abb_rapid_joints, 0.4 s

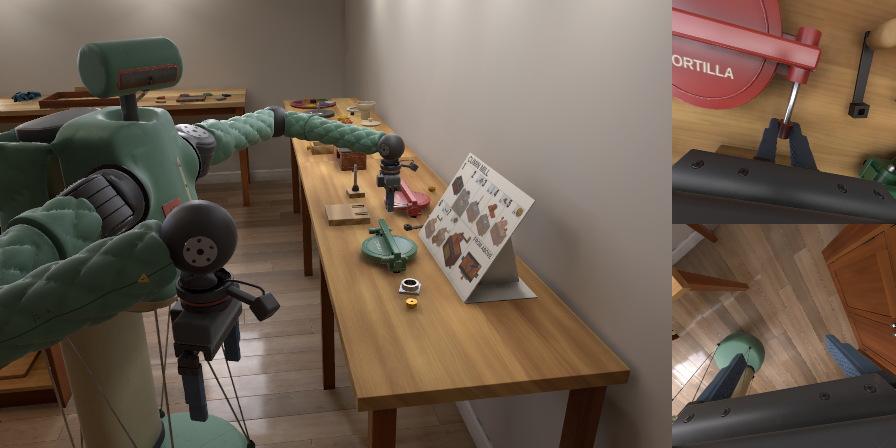R joints -55 83 76 120 97 -110 24, 494 -628 245, 0 0 -100, 0 -100 0, 110. L joints 68 83 -72 113 86 -87 -135, 627 563 42, 0 0 -100, 27 -96 0, 17. Torso joints 616. Base. Camera 760 -1178 717, -17 91 -39, 98 17 -1
T_ROB_R: MoveAbsJ [-54.6,82.6,75.9,119.6,96.8,-110.3,24.0], vmax, fine, tool0;
T_ROB_R: g_MoveTo 110.0;
T_ROB_L: MoveAbsJ [67.9,83.0,-71.9,112.6,86.1,-87.1,-134.9], vmax, fine, tool0;
T_ROB_L: g_MoveTo 16.6;
Set_torso [615.5];
Set_base [0.0,0.0,0.0];

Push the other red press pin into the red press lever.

T_ROB_L: MoveAbsJ [68.7,82.4,-72.5,111.6,86.1,-87.2,-135.4], vmax, fine, tool0;
T_ROB_L: g_MoveTo 0.0;
